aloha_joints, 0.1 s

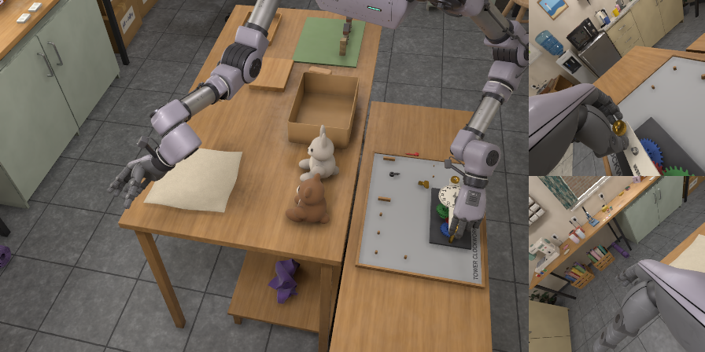R joints 48 -1 53 140 68 -34, 774 -276 354, 87 -8 -49, -31 -86 -40, 96, tips 15 -12 123, 26 105 124, 5 106 125, -16 106 122, -40 102 103. L joints -43 28 100 -7 -21 44, 227 435 93, 3 0 -100, -98 -22 -2, 30, tips 15 -24 124, 22 -69 126, 5 -69 126, -11 -40 66, -27 -38 59. Torso joints 675. Base. Camera 1211 526 1305, -53 -41 -74, -56 83 -6
[-0.757, 0.495, 1.742, -0.115, -0.371, 0.770, 0.31, 0.015, -0.024, 0.124, 0.022, -0.069, 0.126, 0.005, -0.069, 0.126, -0.011, -0.040, 0.066, -0.027, -0.038, 0.059, 0.839, -0.022, 0.925, 2.438, 1.195, -0.597, 1.00, 0.015, -0.012, 0.123, 0.026, 0.105, 0.124, 0.005, 0.106, 0.125, -0.016, 0.106, 0.122, -0.040, 0.102, 0.103, 0.675, 0.000, 0.000, 0.000]

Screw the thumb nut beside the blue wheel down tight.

[-0.714, 0.387, 1.728, -0.418, -0.554, 1.191, 0.31, 0.015, -0.024, 0.124, 0.022, -0.069, 0.126, 0.005, -0.069, 0.125, -0.011, -0.040, 0.066, -0.027, -0.038, 0.058, 0.839, -0.023, 0.925, 2.437, 1.195, -0.597, 1.00, 0.015, -0.012, 0.123, 0.026, 0.105, 0.124, 0.005, 0.106, 0.125, -0.016, 0.106, 0.122, -0.040, 0.102, 0.103, 0.675, 0.000, 0.000, 0.000]
